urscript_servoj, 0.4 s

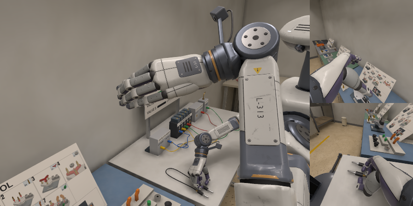R joints 43 36 -78 97 91 -51 -25, 357 -16 6, -43 11 -89, 23 97 1, 9, tips 17 30 106, 18 65 108, 7 43 74, -10 40 67, -21 39 60. L joints -57 86 127 133 76 -107 96, 343 434 615, 73 -16 -67, -41 -88 -24, 96, tips 15 12 123, 21 -106 124, 4 -106 125, -13 -107 122, -28 -104 102. Torso joints 811. Base. Camera 71 803 773, 52 -77 -37, -83 -56 -1
servoj([0.7466, 0.6220, -1.3685, 1.6870, 1.5825, -0.8888, -0.4327]) # right
rq_move(230) # right
set_thumb([0.017, 0.030, 0.106]) # right
set_index([0.018, 0.065, 0.108]) # right
set_middle([0.007, 0.043, 0.074]) # right
set_ring([-0.010, 0.040, 0.067]) # right
set_little([-0.021, 0.039, 0.060]) # right
servoj([-0.9895, 1.4935, 2.2224, 2.3150, 1.3348, -1.8714, 1.6796]) # left
rq_move(0) # left
set_thumb([0.015, 0.012, 0.123]) # left
set_index([0.021, -0.106, 0.124]) # left
set_middle([0.004, -0.106, 0.125]) # left
set_ring([-0.013, -0.107, 0.122]) # left
set_little([-0.028, -0.104, 0.102]) # left
set_torso([0.811])
set_base([0.000, 0.000, 0.0000])

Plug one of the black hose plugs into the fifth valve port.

servoj([0.7258, 0.6373, -1.3695, 1.6838, 1.5761, -0.8721, -0.4642]) # right
set_thumb([0.017, 0.029, 0.106]) # right
set_index([0.017, 0.064, 0.108]) # right
set_middle([0.007, 0.044, 0.074]) # right
servoj([-0.9885, 1.4941, 2.2237, 2.3156, 1.3358, -1.8733, 1.6801]) # left
set_base([0.000, 0.000, 0.0001])
